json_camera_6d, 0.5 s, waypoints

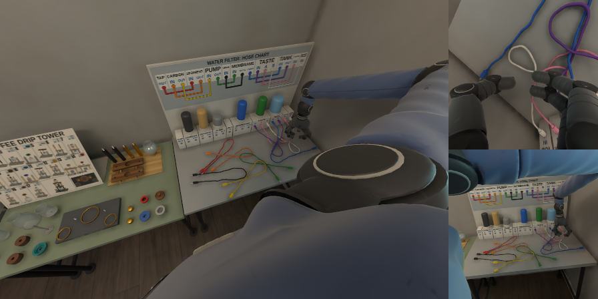R 503 -87 1081, 17 61 77, -88 -26 40, 26, tips 0 -25 159, 15 24 160, -15 23 160. Base. Head -34 52. Camera 903, 0 -62 -79
{"arm": {"position": [0.503, -0.087, 1.081], "rotation": [-0.446, 0.747, -0.494, -0.879, -0.262, 0.399], "gripper": 0.026, "thumb": [0.000, -0.025, 0.159], "index": [0.015, 0.024, 0.160], "middle": [-0.015, 0.023, 0.160]}, "base": [0.000, 0.000, 0.000], "head": [-0.601, 0.901]}

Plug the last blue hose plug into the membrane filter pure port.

{"arm": {"position": [0.630, -0.052, 1.072], "rotation": [-0.761, 0.555, -0.336, -0.641, -0.568, 0.515], "gripper": 0.027, "thumb": [0.000, -0.026, 0.158], "index": [0.015, 0.025, 0.160], "middle": [-0.015, 0.024, 0.160]}, "base": [0.000, 0.000, 0.000], "head": [-0.601, 0.901]}
